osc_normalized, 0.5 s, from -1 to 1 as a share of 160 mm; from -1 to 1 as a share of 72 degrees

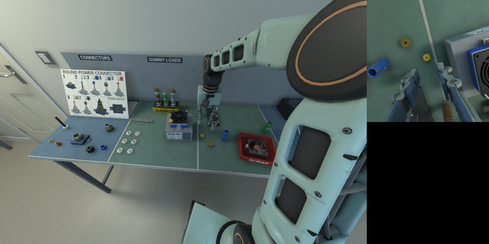R 447 237 140, -1 1 -100, -31 95 1, 35. Camera -6 166 590, 64 27 -72, 38 -92 0

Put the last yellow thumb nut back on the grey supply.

[0.004, -0.008, -0.487, 0.003, -0.002, 0.506, 0.50]
